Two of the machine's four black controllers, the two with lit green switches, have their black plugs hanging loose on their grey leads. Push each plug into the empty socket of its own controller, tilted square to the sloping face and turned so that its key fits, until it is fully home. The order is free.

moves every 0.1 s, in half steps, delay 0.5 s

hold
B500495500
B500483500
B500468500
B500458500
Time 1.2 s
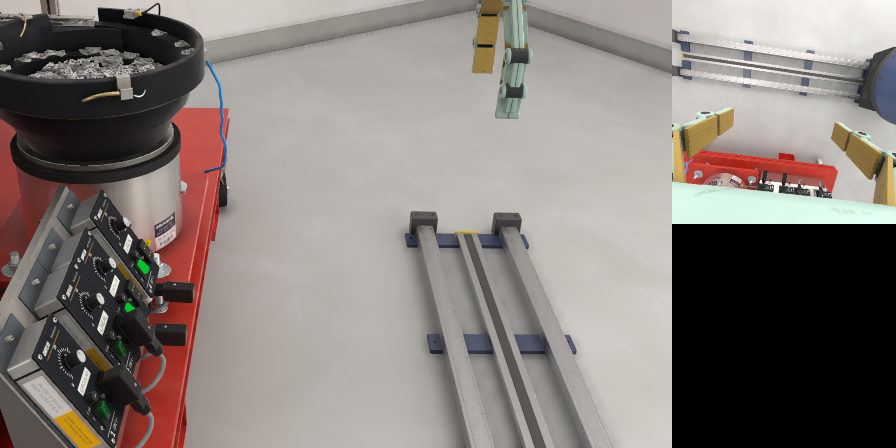C529 R566619561500600500505500400176e580432503

B500456500
B500462500
B500475500
hold
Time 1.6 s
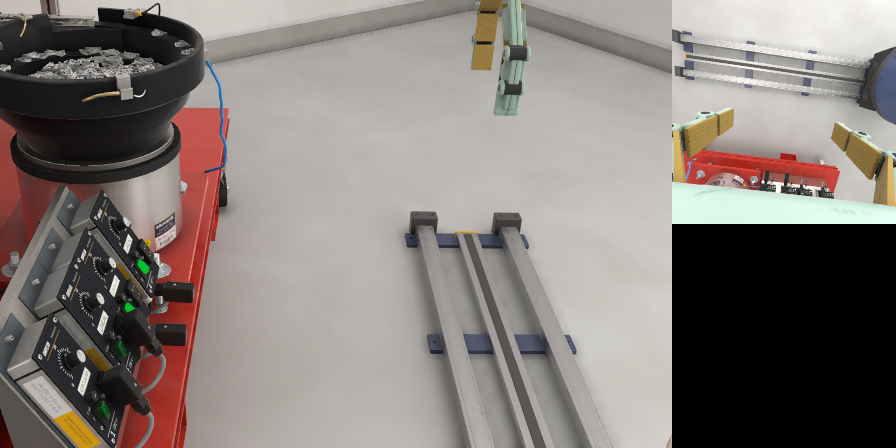C529 R566619567500600501505501400176e580432510

hold
hold
hold
hold
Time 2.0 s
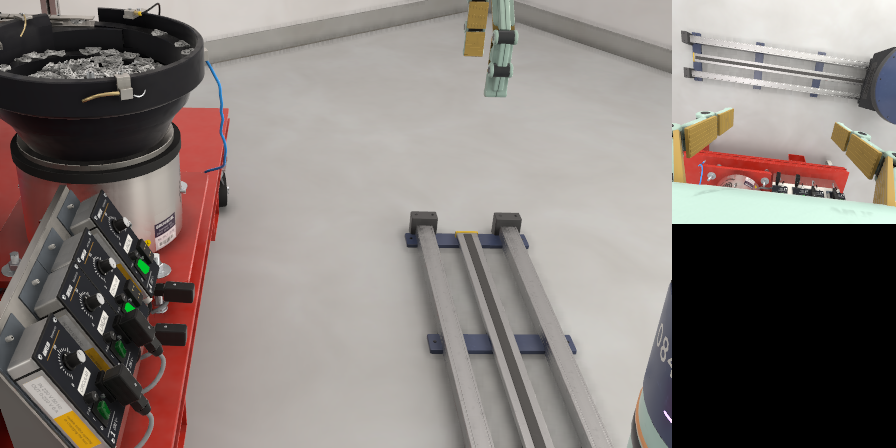C529 R565619584500600499505499400176e579432526

hold
R475516489497498500460
R447536479496496502460
R421552470496494502460
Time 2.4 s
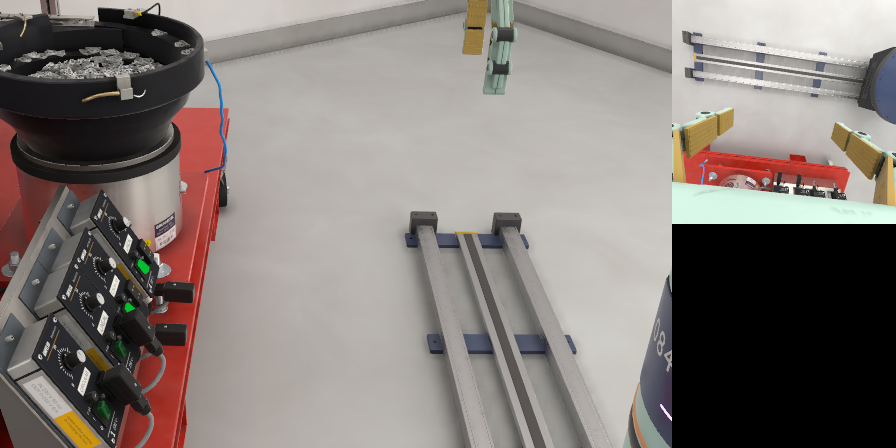C529 R565619583500600500505500400176e579432526

R410558464496494502460
R403564460495494503460
R403562460495494503460
R401560462496494505460
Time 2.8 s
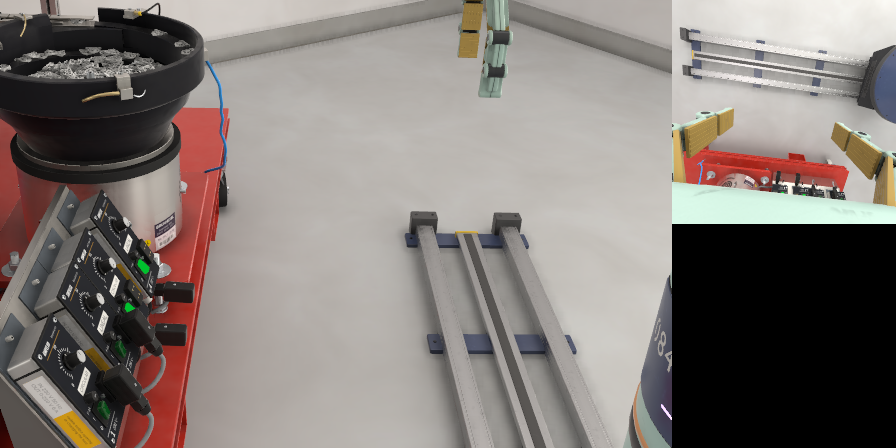C529 R557624581499600498507498400164e575435527

R398562459498494506460
R401560459498494506460
R400558461498494506464
R400560461496496507500
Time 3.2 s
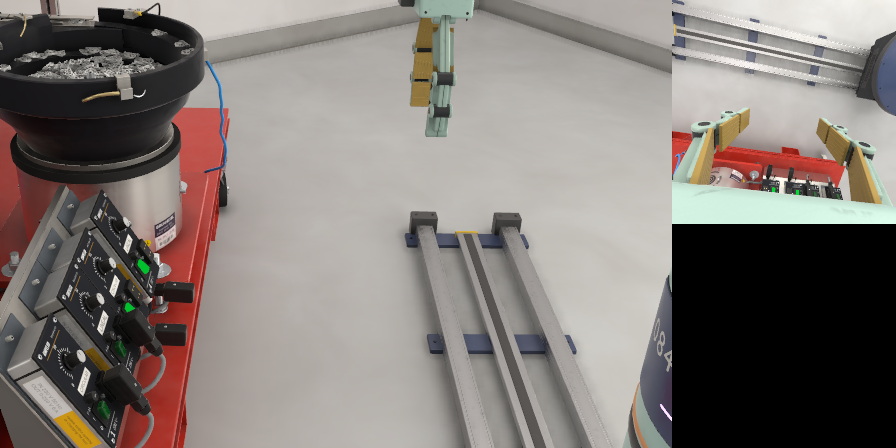C529 R536638572499600494512494401109e559446529

R400560461498496509500
R399558462501496508500
R400558461501498508500
R399558462501498508500
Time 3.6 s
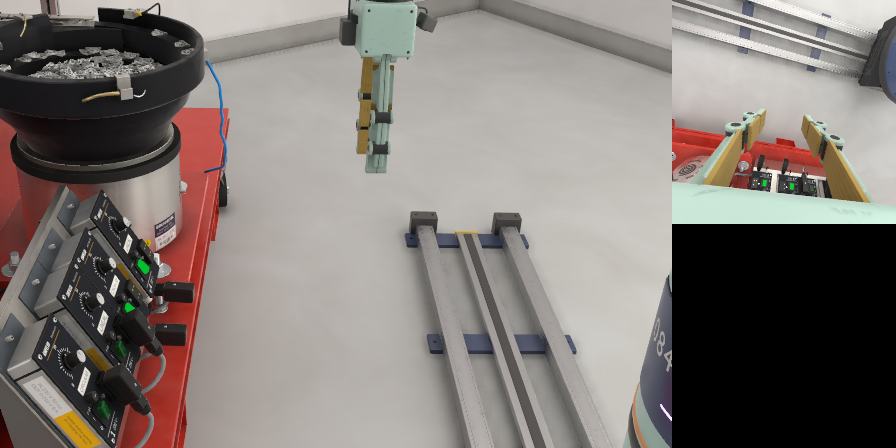C529 R514651563498600491516492402052e541458529

R399558462501498508500
R398558459499500510500
R400560461501502511500
R399562462503506513500
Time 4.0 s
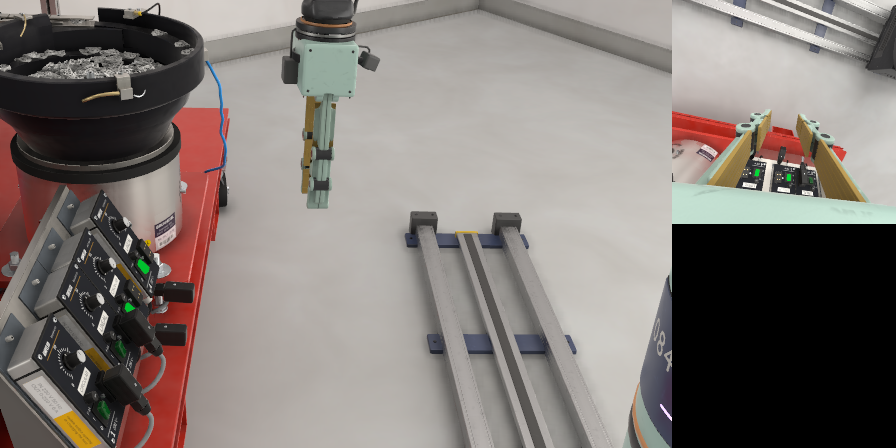C529 R492665555496599490519491402051e524470525

R402564465503508513500
R412562468501510511500
R425558474501512511500
R444552482501516511500
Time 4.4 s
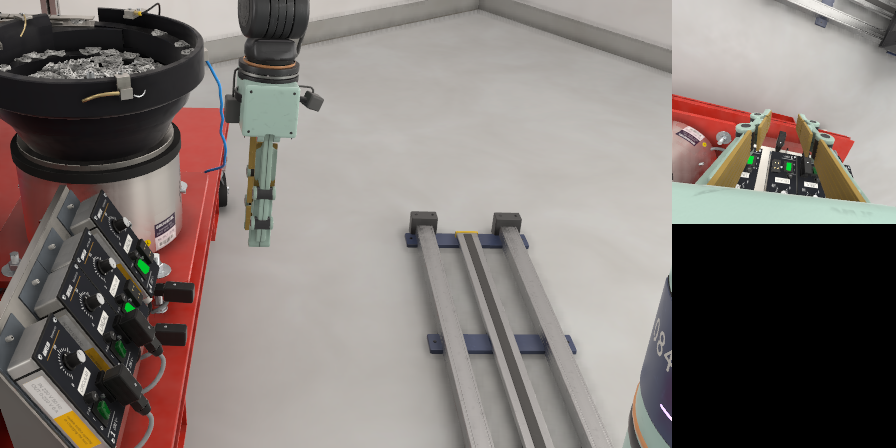C529 R472676547492599490520492402051e509484520

R466544490501516508500
R484524497501510508500
R493506502501504506500
hold
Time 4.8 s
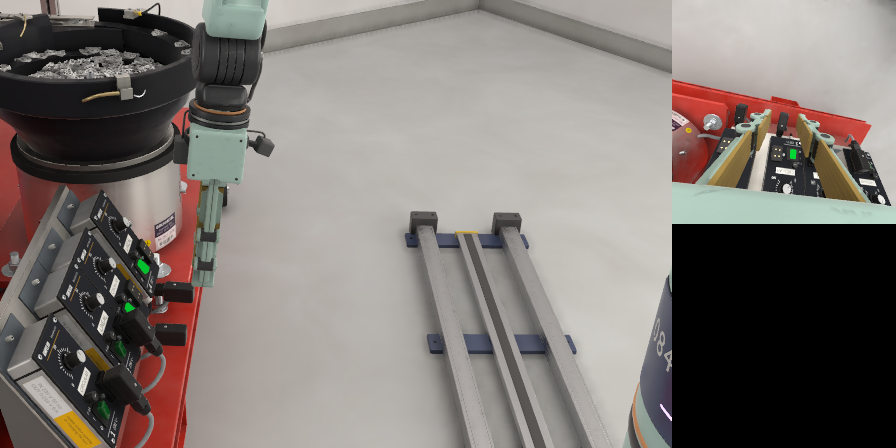C529 R452692539486599492511494401051e497498514

hold
R493532499
R484564494
R484574494
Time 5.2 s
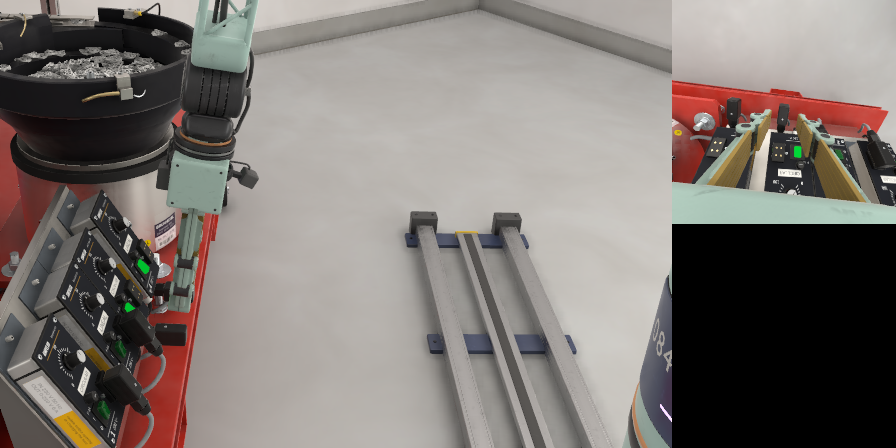C529 R449696538483598493505494400051e495503513

R487556497
R488550498502502501500
R491544498
R494524501
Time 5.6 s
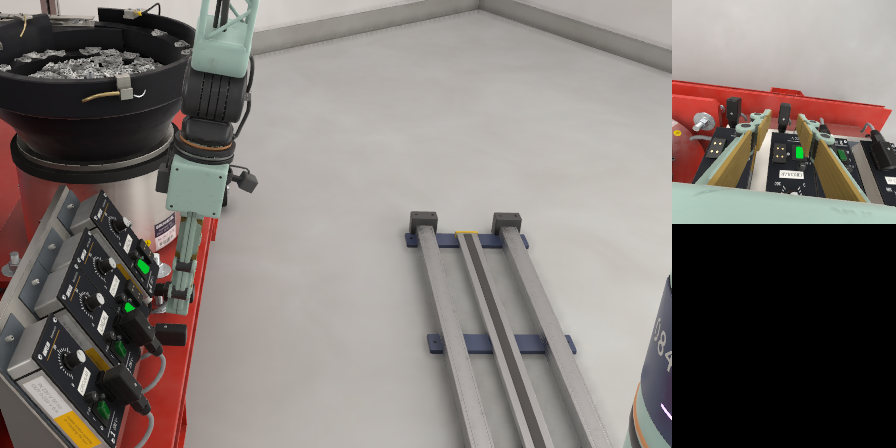C529 R447705537483598493506493400051e493510513

R497506500502500501500
hold
hold
R502500501500500500460
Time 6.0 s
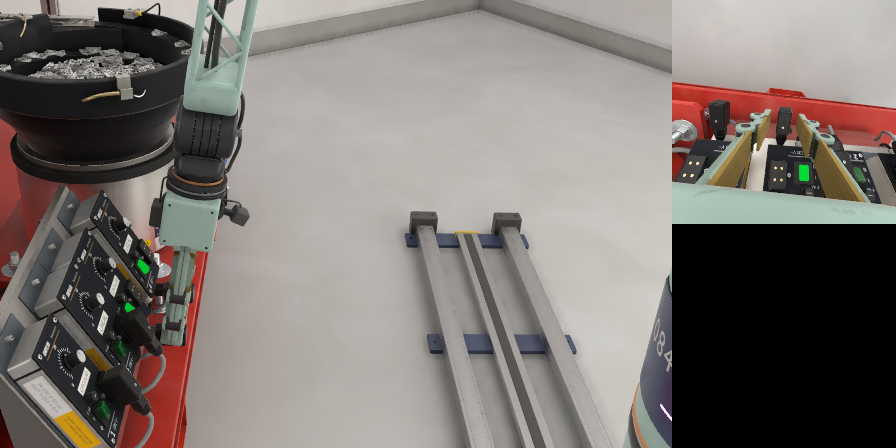C529 R445715536483598493505494400051e491522512

R500500500500500500460
R500500500500500500460
R500500500500500500463
hold
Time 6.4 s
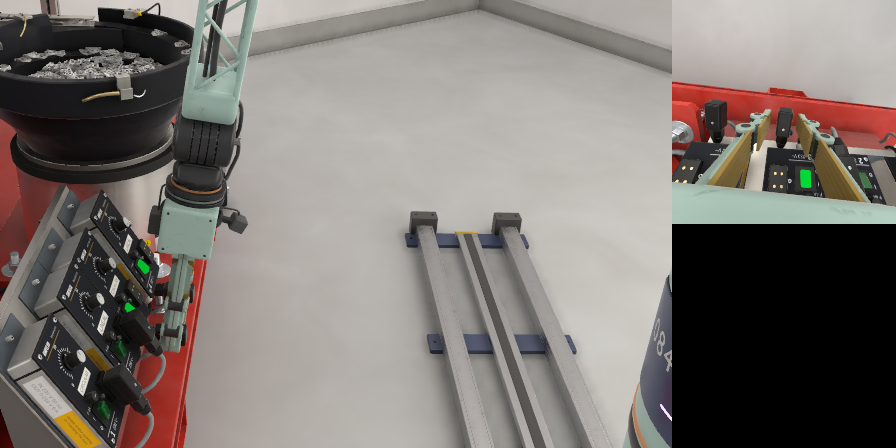C529 R444715536483598493505494400051e491523512

hold
hold
hold
hold
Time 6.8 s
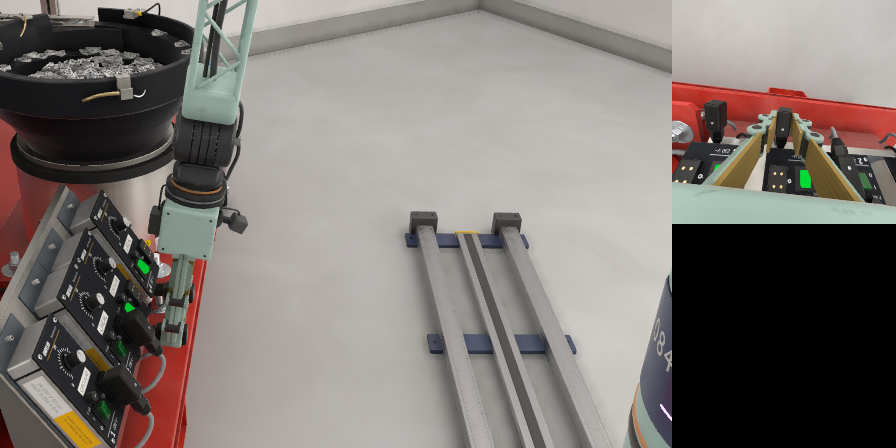C529 R444715536483598493505494400026e491523512

hold
hold
R503502497499508504500
R504502493496516507500
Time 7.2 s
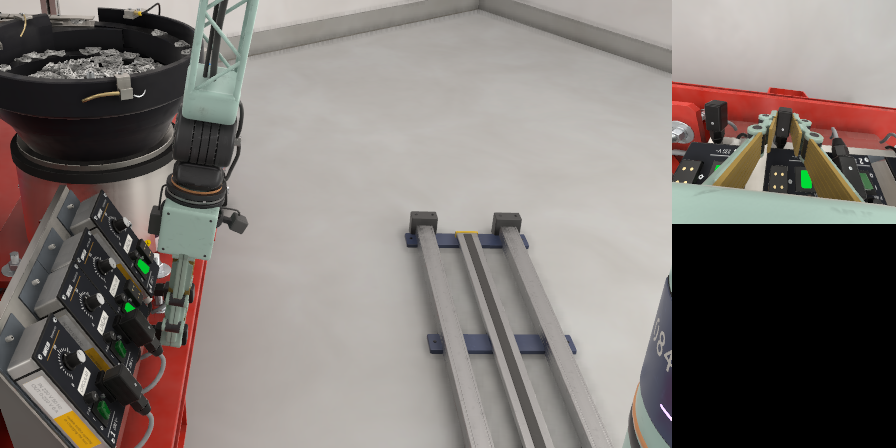C529 R444715536483598493505494400025e491523512

R505502491495520509500
R506502490492520509500
R506504490490522512500
R506504490488524514500
R506504490483526517500
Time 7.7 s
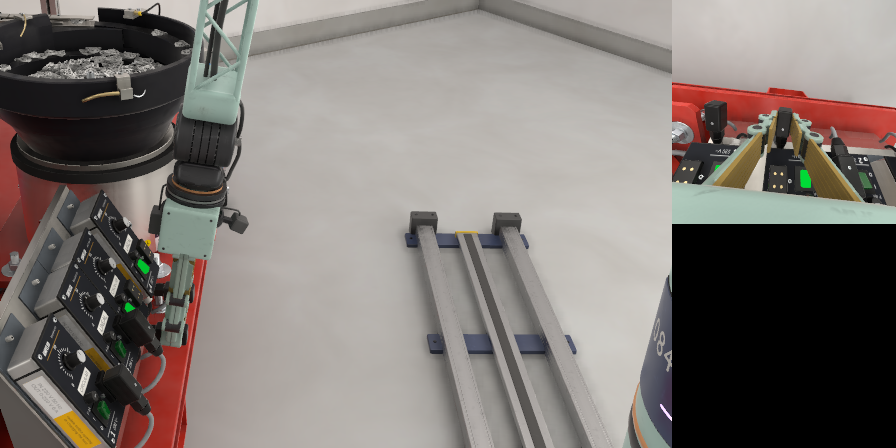C529 R445716536480598494499493400025e492522513

R507502488475532518500
R505502488469534518500
R505500488465532517500
R505500488460530516500
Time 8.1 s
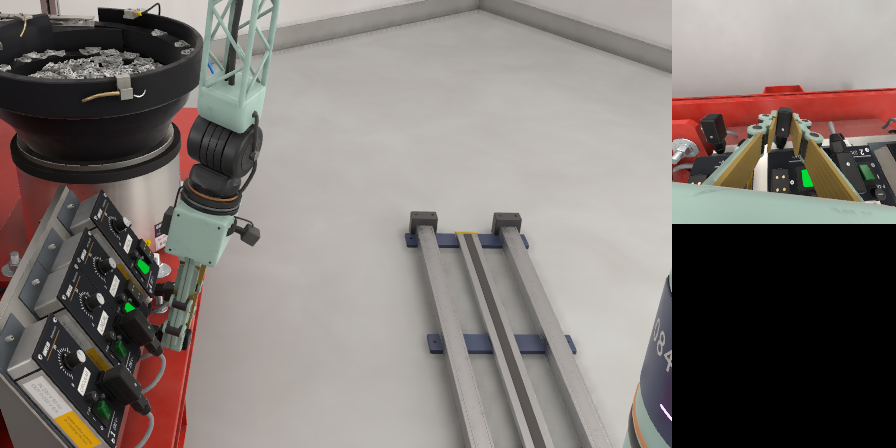C529 R446716534473596493485488402025e495522516

R506498490457530514500
R506496490455528510500
R508494491454526506500
R508492491453524503500
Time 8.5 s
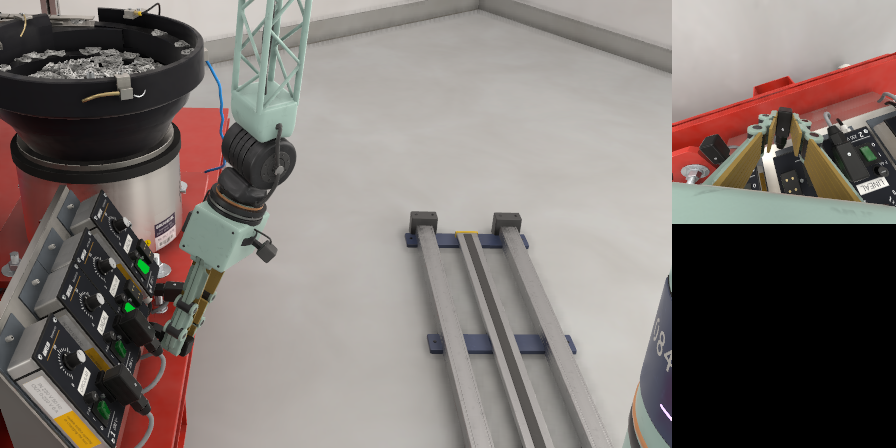C529 R448717532458589484461466414025e502526524

R506490492453524500500
R507490495454524498500
R505486497454524498500
R507486498454524496500
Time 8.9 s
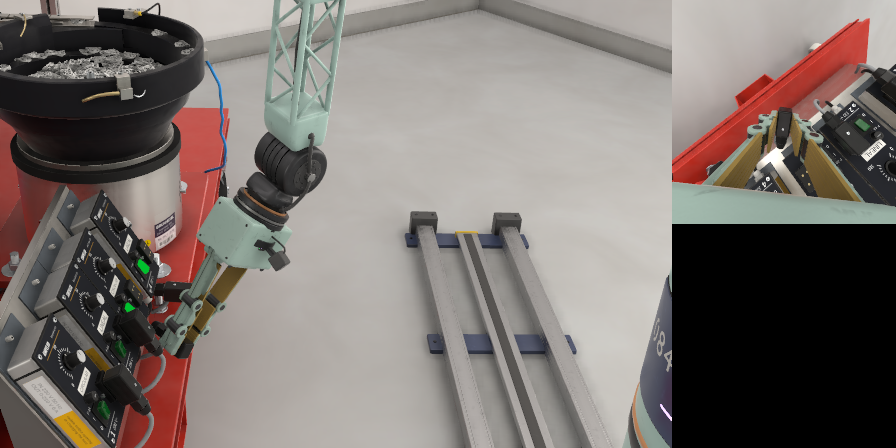C529 R449716530447579469447441439025e512535532

R507484501455524494500
R506484502457526493500
R502486504457528493500
R497490503456528490500
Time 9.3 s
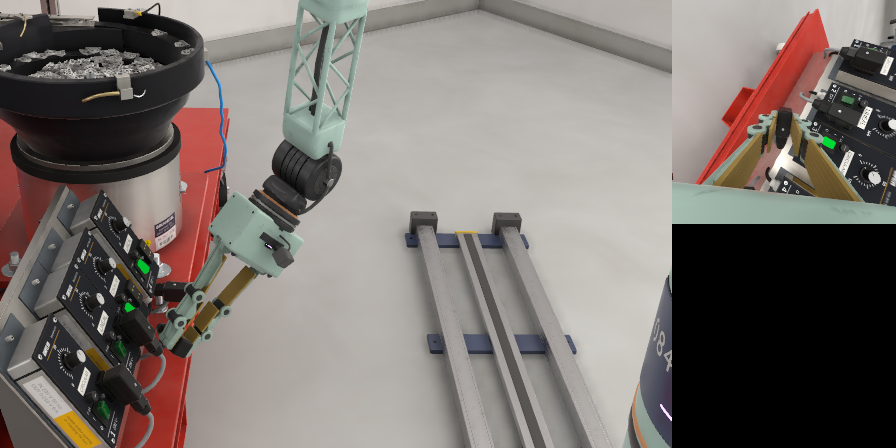C529 R449715529443570457438429468025e519545536

R497490503459528489500
R496488505459528489500
R495490506459530489500
R493490505461532488500
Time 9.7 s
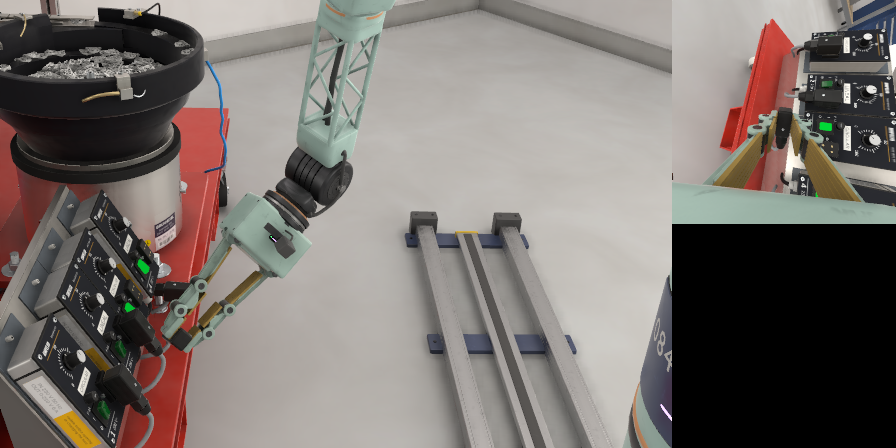C529 R450711530437558448430428504025e525552539

R492488504463532488500
R491486505465534486500
R488484505466536487500
R488484505469536487500
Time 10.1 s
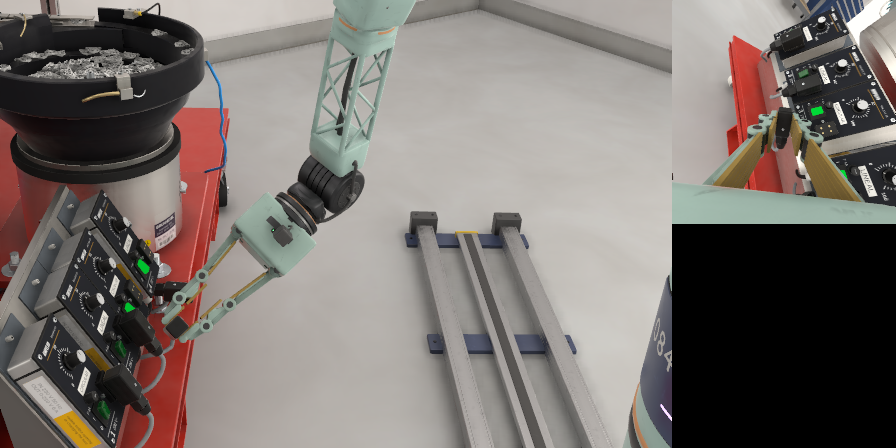C529 R449708531431548446429442540025e529558541

R488484505471538488500
R485480506473540488500
R481478505476542491500
R481478505478542492500
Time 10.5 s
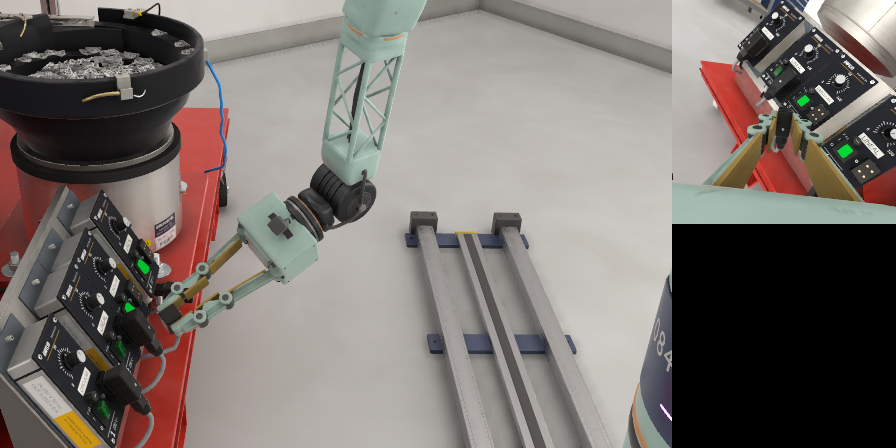C529 R447705533422543454438464570025e530556542

R482478506481540495500
R485482506485534496500
R485484506488530498500
R489490504492522501500
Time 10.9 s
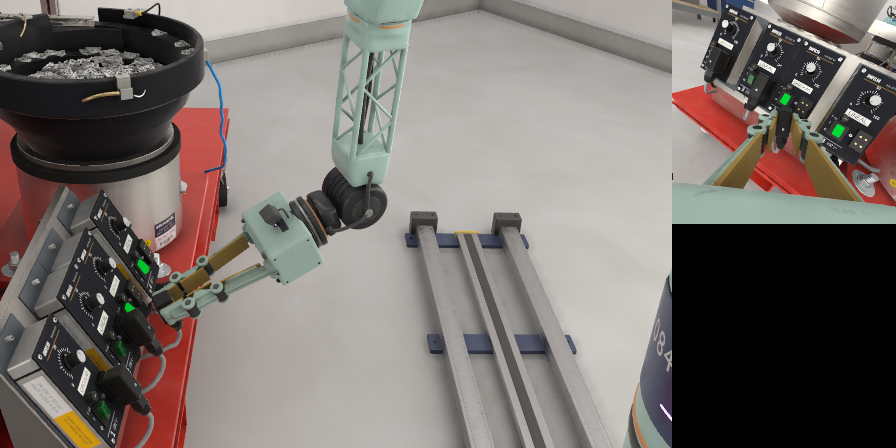C529 R444700535414543472464487592025e527548541

hold
R496498499
R496498499
hold
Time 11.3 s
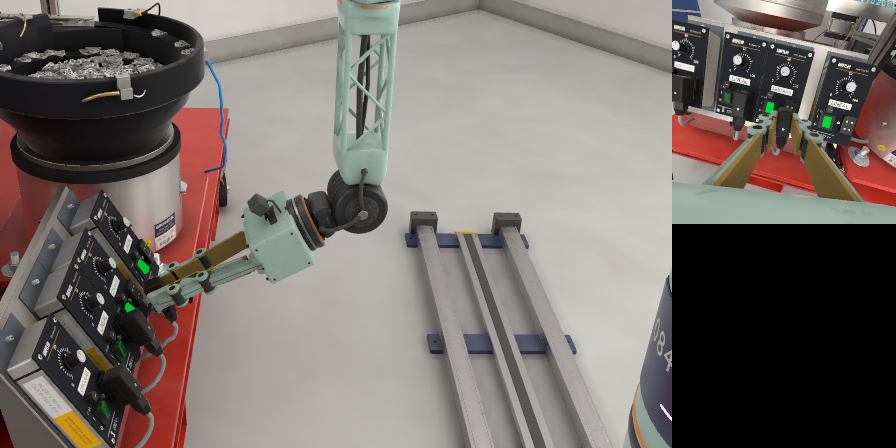C529 R441696537411546491490499599025e520540537

R491498498501500498500
R487498497502502491500
R485500496502502486500
R487498497501500483500
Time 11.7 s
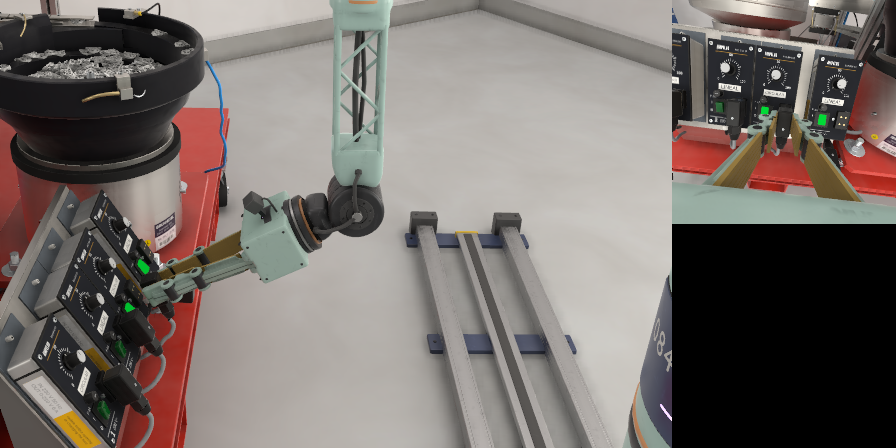C529 R441696537411546494494501600025e519539537

R487498500500500487500
R489498501501500493500
R490502499
R486504498
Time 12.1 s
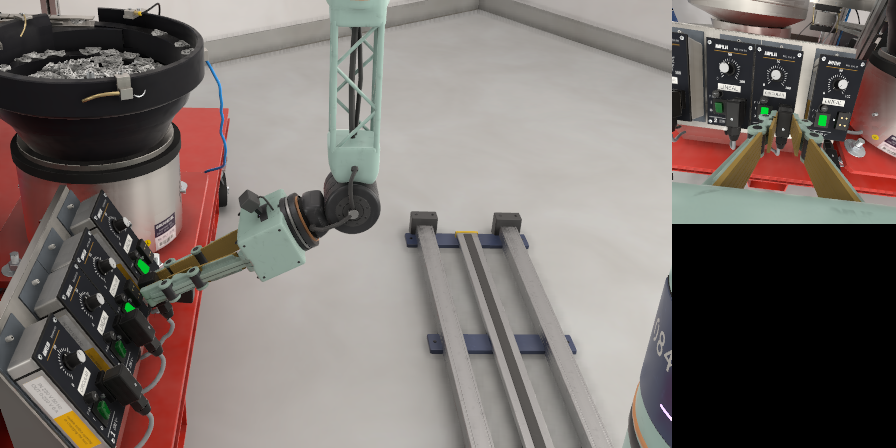C529 R439696537414551495495501600025e516535535

R483506499502500501500
R477510499
R473512498
R470514498
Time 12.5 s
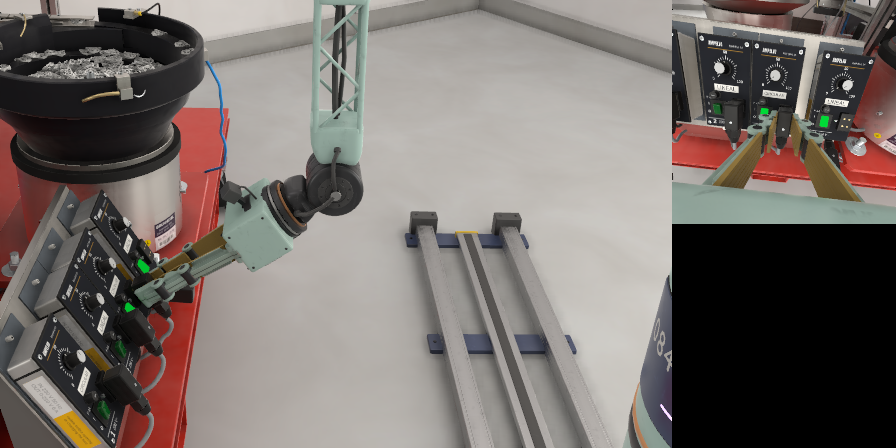C529 R437696537418558495494501600025e513530532

R469516500
hold
R474512499
R484506500
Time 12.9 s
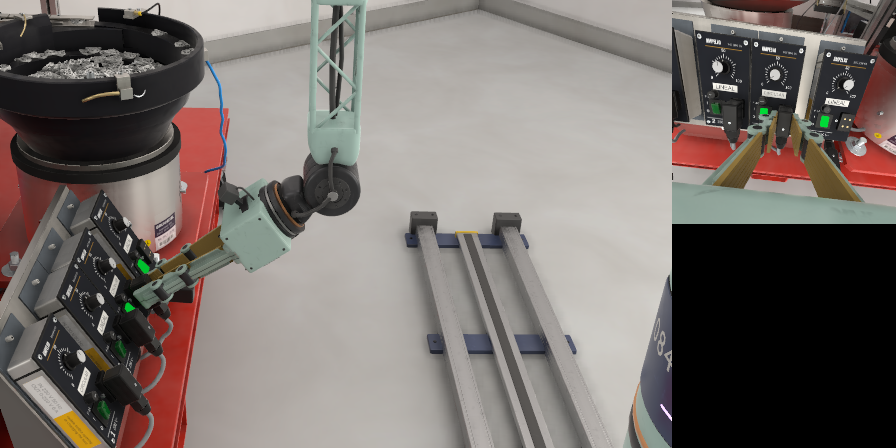C529 R437697537418557495495501600025e513531532

R490500499
R496496499
R497496497
R494498498
hold
